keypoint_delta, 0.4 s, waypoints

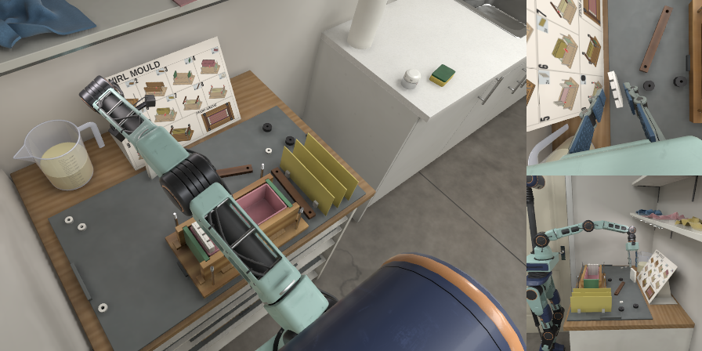R -263 906 731, 22 94 26, 77 0 -64, 42. Base. Camera 1052, 6 82 57, 100 -8 0

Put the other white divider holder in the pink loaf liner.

R503536501499500501499500501 B500500500
